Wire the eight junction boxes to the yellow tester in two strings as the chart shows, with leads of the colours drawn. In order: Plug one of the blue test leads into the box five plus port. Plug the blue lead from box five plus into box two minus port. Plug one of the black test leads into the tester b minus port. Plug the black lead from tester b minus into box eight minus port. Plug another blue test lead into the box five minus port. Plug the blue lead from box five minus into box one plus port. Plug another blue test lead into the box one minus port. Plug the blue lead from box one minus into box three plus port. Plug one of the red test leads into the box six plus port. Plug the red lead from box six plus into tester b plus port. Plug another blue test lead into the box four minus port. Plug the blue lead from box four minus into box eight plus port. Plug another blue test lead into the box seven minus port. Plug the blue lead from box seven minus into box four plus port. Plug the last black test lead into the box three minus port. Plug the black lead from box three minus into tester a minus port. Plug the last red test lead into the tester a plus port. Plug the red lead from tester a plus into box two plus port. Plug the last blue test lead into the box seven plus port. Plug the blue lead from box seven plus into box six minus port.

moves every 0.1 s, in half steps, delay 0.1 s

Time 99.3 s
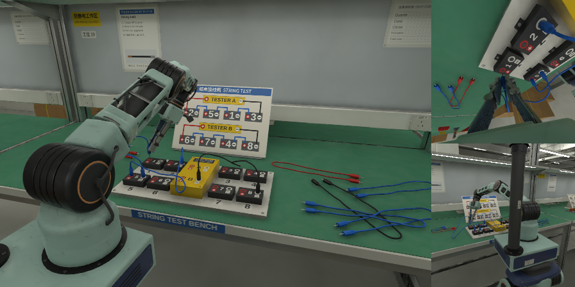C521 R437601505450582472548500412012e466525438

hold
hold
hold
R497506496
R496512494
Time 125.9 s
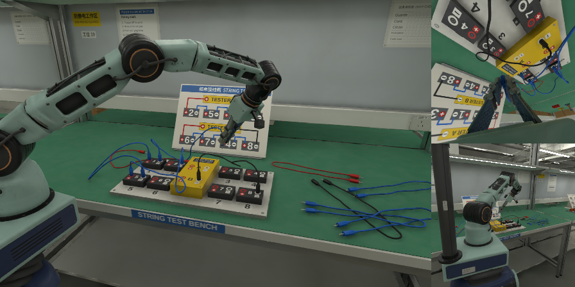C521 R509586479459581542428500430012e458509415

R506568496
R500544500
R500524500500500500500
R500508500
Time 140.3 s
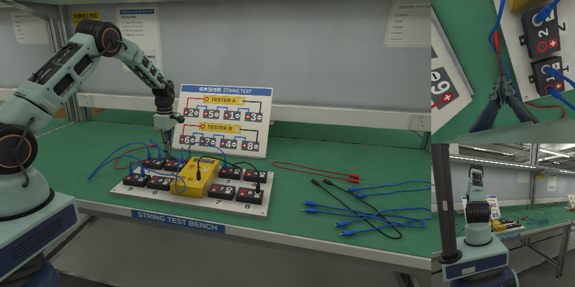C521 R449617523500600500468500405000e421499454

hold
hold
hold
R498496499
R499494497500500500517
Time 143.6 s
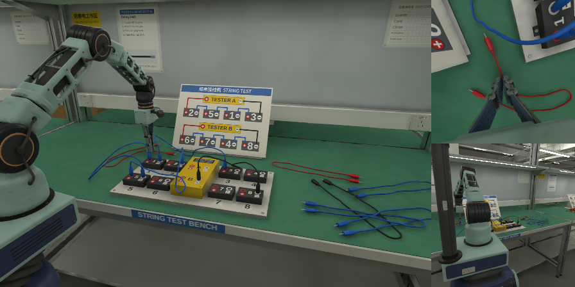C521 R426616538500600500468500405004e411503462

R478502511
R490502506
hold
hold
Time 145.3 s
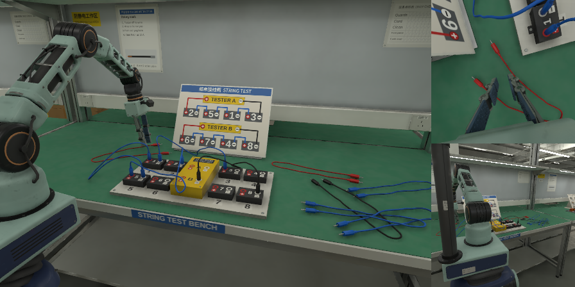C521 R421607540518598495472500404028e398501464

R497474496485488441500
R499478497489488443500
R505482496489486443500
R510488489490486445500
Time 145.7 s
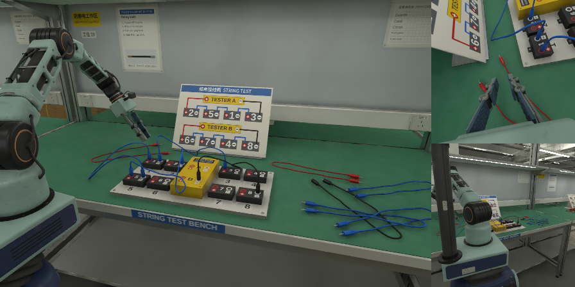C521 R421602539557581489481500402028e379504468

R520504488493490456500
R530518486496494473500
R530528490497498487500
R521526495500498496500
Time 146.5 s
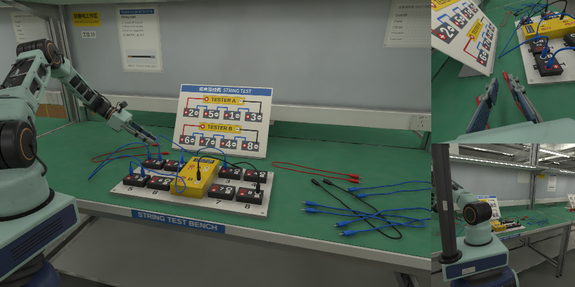C521 R428606536582557491490500401028e367513472

hold
hold
hold
R519512494500496500500
R535524489500490500500
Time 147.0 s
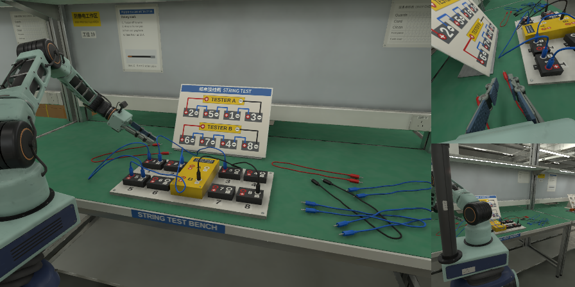C521 R428606536581557492490500400028e367513472

R545532487500488500500
R539534489500488500500
R530534493500492500500
R522532496
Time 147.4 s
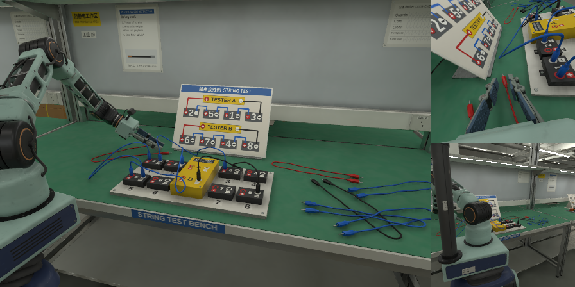C521 R437613533582557498498500400028e369512472

R513528500
R509522500
hold
hold
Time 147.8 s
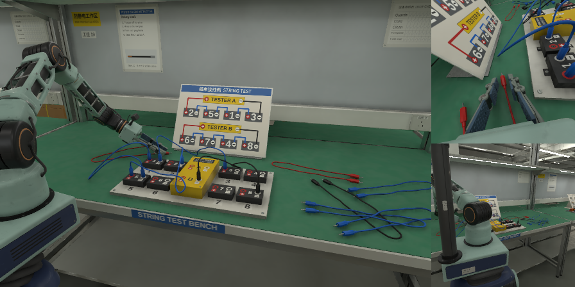C521 R440618533582557499499500400028e370515473

R503508499499498502490
R503508499499498502490
R503508499499500502490
R501506498499500502490
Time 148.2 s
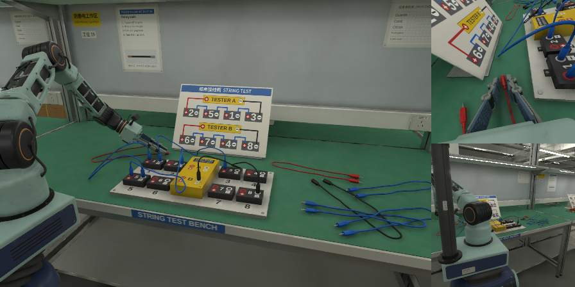C521 R440618533582557500500500400017e370515473

R501506498499500502491
R501506498500500500487
hold
hold
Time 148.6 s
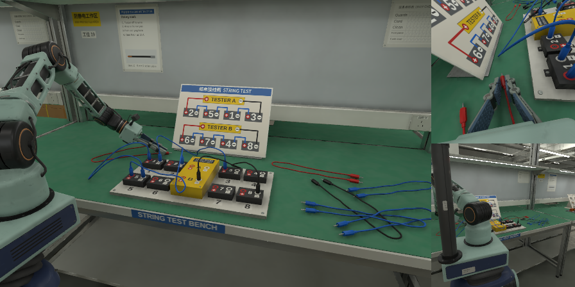C521 R440618533582557500500500400012e370515473

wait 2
R499476497499502502500
R499440493500502504500
R500402482501502516500
R501382471501506530500
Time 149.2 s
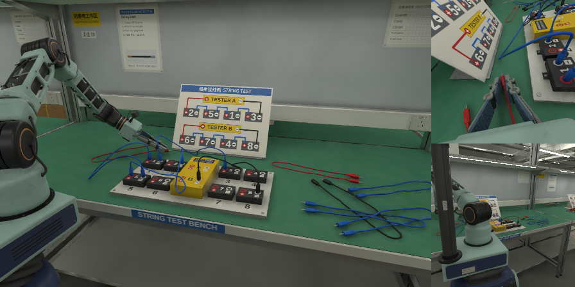C521 R440612533581558500499500400012e371510471

R504372466500510545500
R505374464501510555500
R505374464503510560500
R506380458505512561500
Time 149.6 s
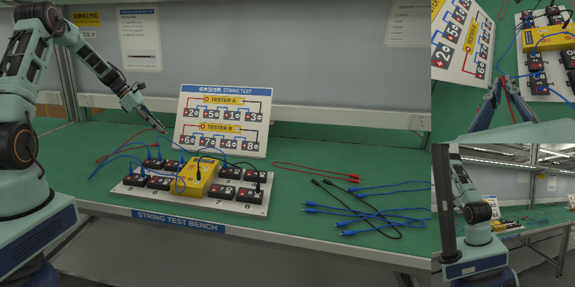C521 R441586526560580497494501400012e385486453

R513404435504512563500
R520438409505510561500
R525470385508510563500
R524494375509510561500
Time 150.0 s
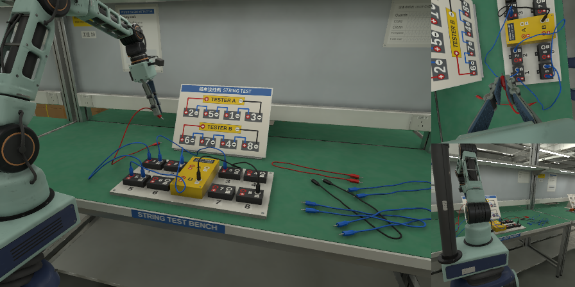C521 R443565512519598497486500401012e399475434

R523510372510510559500
R520522373510510559500
R515540378512510560500
R510562388511508557500e570522486
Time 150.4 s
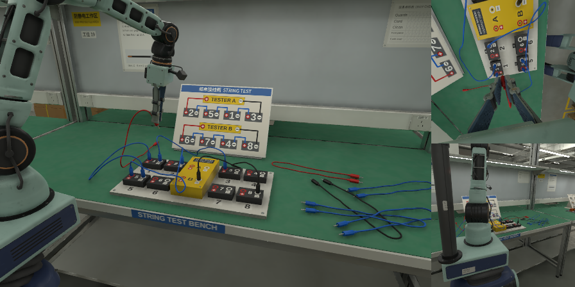C521 R448566485476597506478501402012e408471419

R506588413509506543500e575534502
R503606441507504530500e575540511
R500606464
R502592483
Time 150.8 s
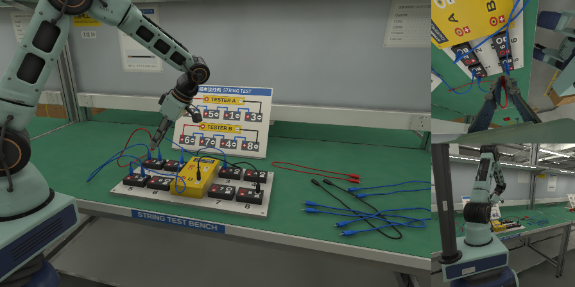C521 R450584466446583515473500404012e424478418

R499566493499500497500
R499546497
R503524499
R502508501
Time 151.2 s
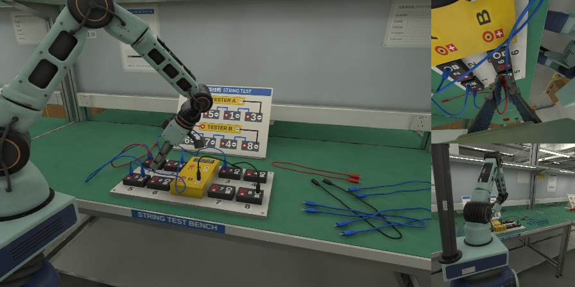C521 R450599464444582516473500404012e432483421

R500500500
hold
R500500500
hold
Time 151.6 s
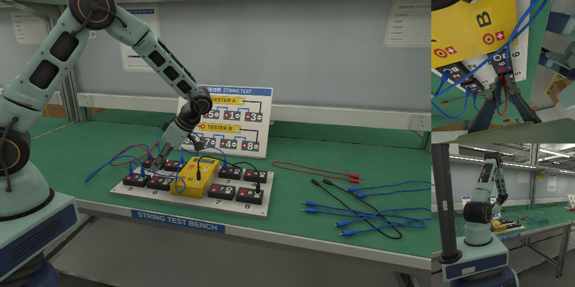C521 R450601464445582516473500404012e432483421

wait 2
R501504498501500503500
R502510496
R504512497
R501512498
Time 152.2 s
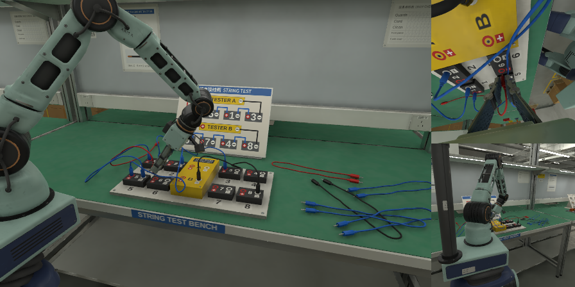C521 R451602463444581516473500404012e433484421

R500512500
R500510500
R500506500
hold
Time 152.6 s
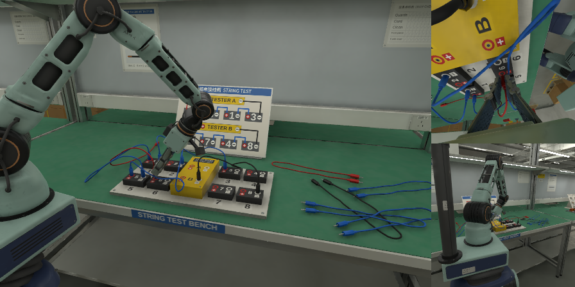C521 R451604463444581516473500404012e434486422

hold
R500514500
R500524500
R500530500
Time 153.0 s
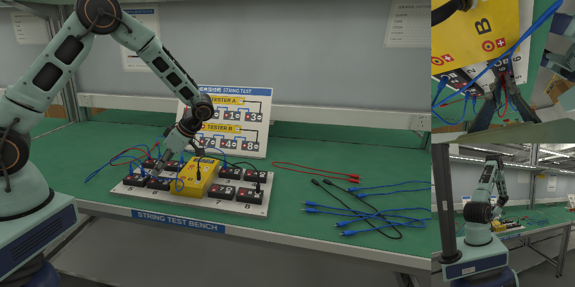C521 R451606463443581516473500404012e436487422

R500530500
R500524500
hold
hold
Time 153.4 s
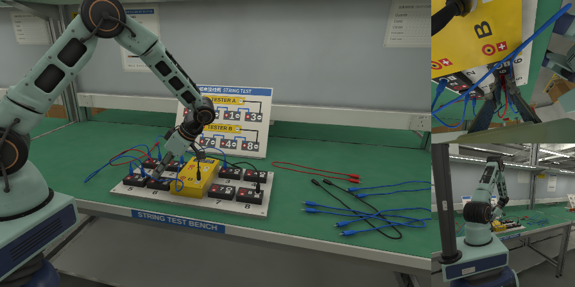C521 R451607463442580517473500404012e437488422

R500510500
R500498500
R500496500
R500496500
hold
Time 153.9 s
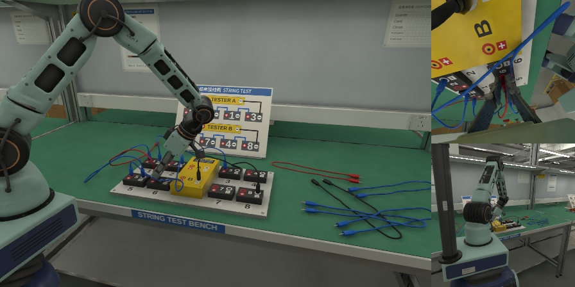C521 R451607463444581516473500404012e436487422

hold
R500496500500500500511
hold
hold
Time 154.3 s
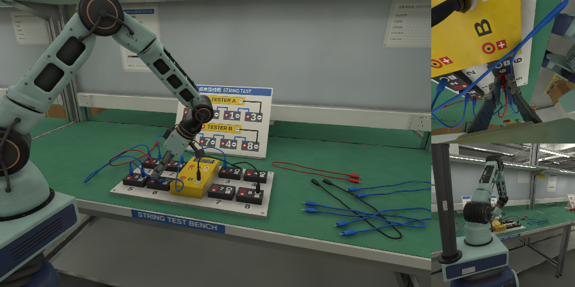C521 R451606463444581516473500404019e435487422

hold
R506486496499500502505
R517462493
R527430496501500498500
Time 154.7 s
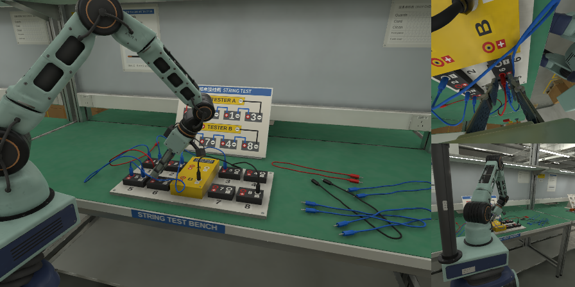C521 R452604463443581515473499404028e435486422

R528402498500500496500
R516388513497496489500
R496392534493492478500
R473414565491488469500
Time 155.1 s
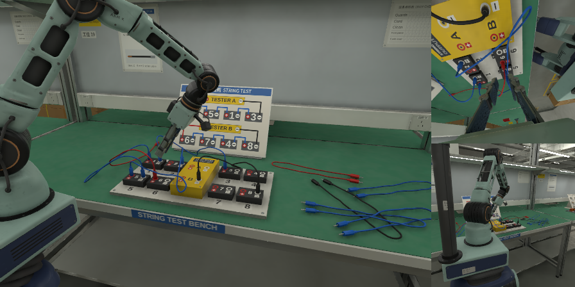C521 R456583464449585514474500403028e428479418

R458444591490486459500
R451472605491484455500
R447488612492484453500
R447494612493484452500
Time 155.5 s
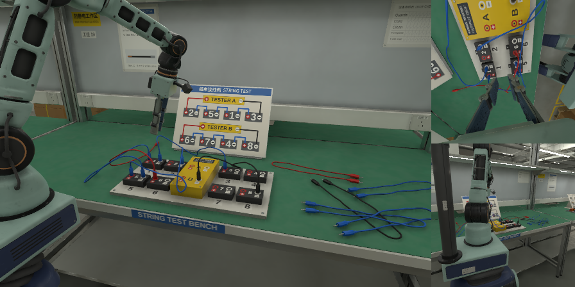C521 R447572484476597503485499401028e410472420

R446494614496484451500
R445496611500484453500
R445498611500484451500
R445498611500484451500e441524567
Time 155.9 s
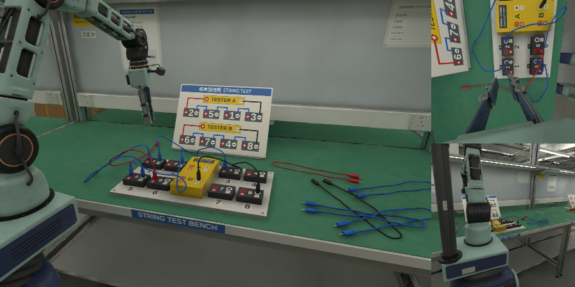C521 R435571508513599499497499400028e400472429

R443498612502484452500
R443504612503484450500
R446510610506484449500
R449528604508484450500
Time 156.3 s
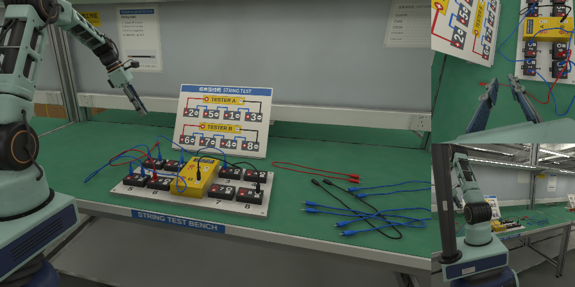C521 R421572535552585505510499400028e383483449

R453554593508484450500
R462584575508484453500
R474606552509486460500
R490608533507490472500
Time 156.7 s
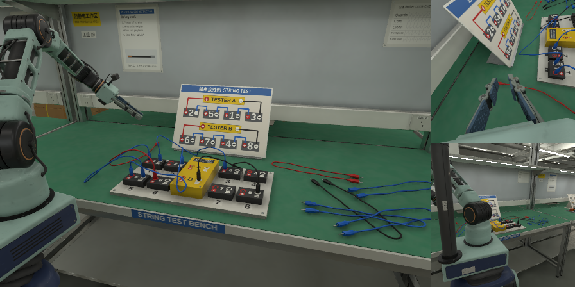C521 R412585551574566515519500402028e370496461

R502600523503494486500
R512576515
R520550508501498498500
R520528501
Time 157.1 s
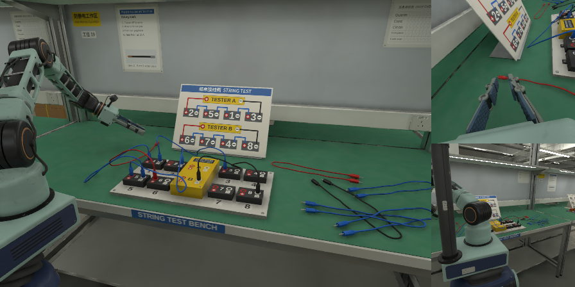C521 R413603556580558519523500403028e362511470

R510514498
R503504499
hold
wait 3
R513500491500494500500
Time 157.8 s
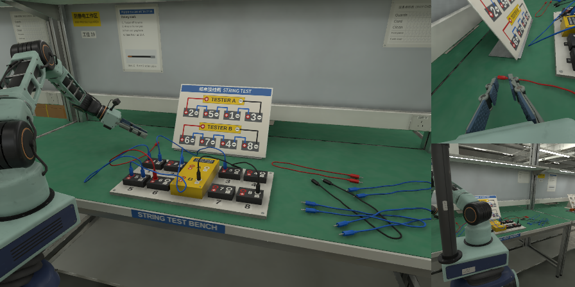C521 R415606556580557519523500403028e363513471

R525500481500484500500
R523498482500466500500
R511498488500450500500
R505500489500448500500
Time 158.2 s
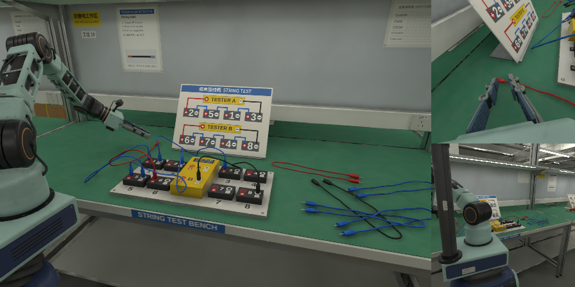C521 R419606553576557530536500407028e363506467

R505502491499454502500e474466467
R506502492497456501500e481476475
R506502492498462499500e517474484
R507504490498464499500e566466489
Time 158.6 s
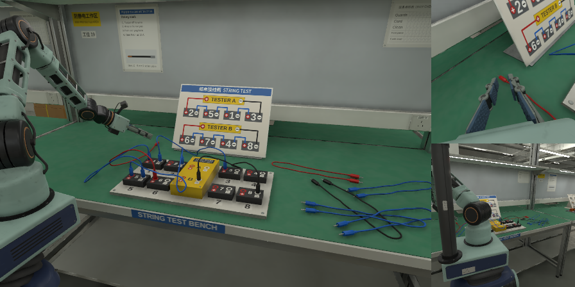C521 R420606552561557555567500426028e359498460

R506502496500464500500e602464489
R505498498500458500500e629464485
R507498499500452500500
R506502496501456503500e639484474
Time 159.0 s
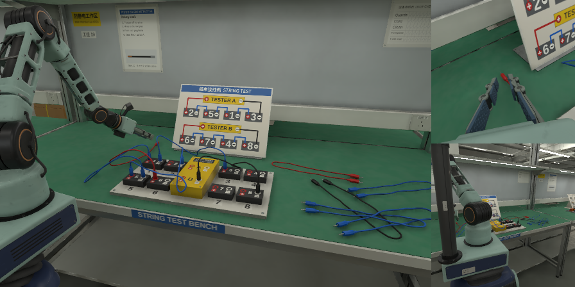C521 R421607550543558569585499447028e378491457

R501502498501468503500e647496467
R502498501502478501500e647508463
R504496502500482500500e645522458
R506494501500482500500e639532452
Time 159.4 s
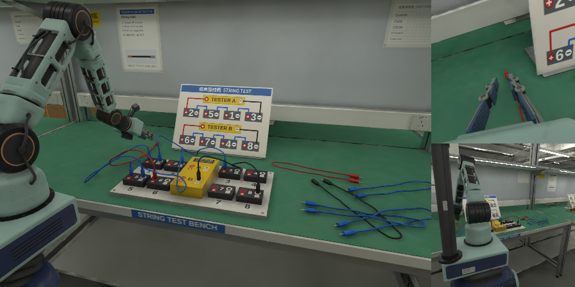C521 R422607549525558577595500469028e407489451

R514492498503486499500e614532453
R522494491e584528458
R519498489502496501500e554518469
R512498495502498501500e528508485
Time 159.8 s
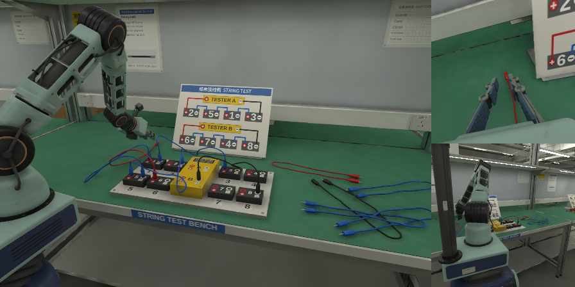C521 R424606548519558579597499478028e430495442

hold
hold
hold
hold
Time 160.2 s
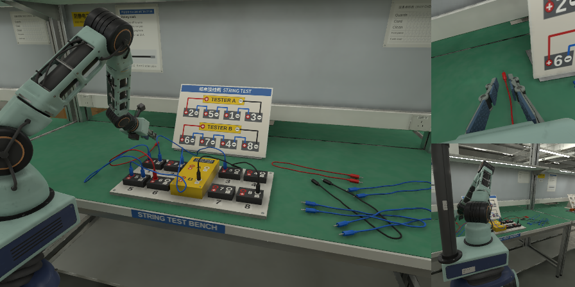C521 R426606547518558580598500479028e433496440

hold
R504512518e514522507
R509524536e528544516
R511534544e536556521
R510534541500498500500e531556523
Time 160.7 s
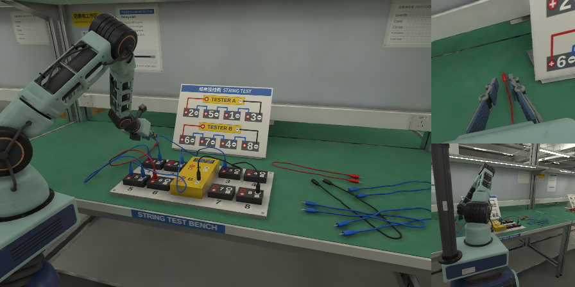C521 R427609551518558580598500479028e436501442

R508534533
R505532521
R503524513
R503520508
